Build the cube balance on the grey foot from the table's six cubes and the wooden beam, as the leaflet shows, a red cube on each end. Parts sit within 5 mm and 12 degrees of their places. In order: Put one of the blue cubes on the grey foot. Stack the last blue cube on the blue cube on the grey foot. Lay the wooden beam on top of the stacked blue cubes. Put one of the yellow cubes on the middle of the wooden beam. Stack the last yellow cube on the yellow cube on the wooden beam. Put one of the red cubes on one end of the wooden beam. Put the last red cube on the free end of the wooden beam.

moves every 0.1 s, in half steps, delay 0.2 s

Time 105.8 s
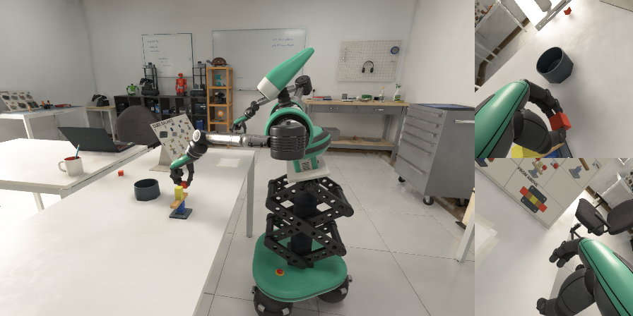C519 R503587648500600500402500519060t515509624i524584625m506585625r490540566l479539559e604505640 L444594468500600500597500477020t515472624i524437625m506438626r490457556l478458551e533536410

L502502485
hold
hold
Lt500488497
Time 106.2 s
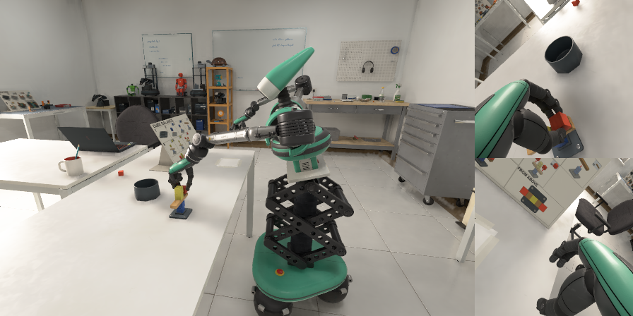C519 R503587648500600500402500519060t515509624i524584625m506585625r490540566l479539559e604505640 L445595461500600500598500479020t515472624i524437625m506438626r490457556l478458551e538527411

hold
L500502500
L499504497
L497506496
L499506497
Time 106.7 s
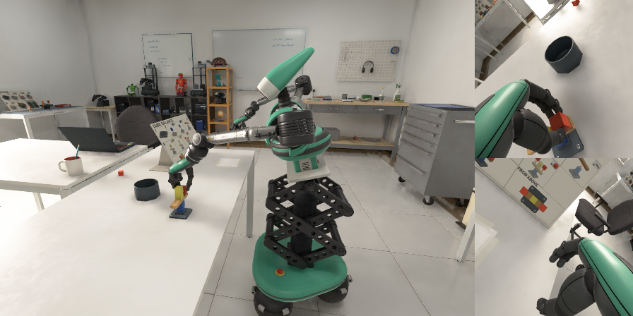C519 R503587648500600500402500519060t515509624i524584625m506585625r490540566l479539559e604505640 L445595461500600500598500479020t514472624i524438625m506438626r490457556l478458551e538527411

hold
L502504501
L500502500
hold
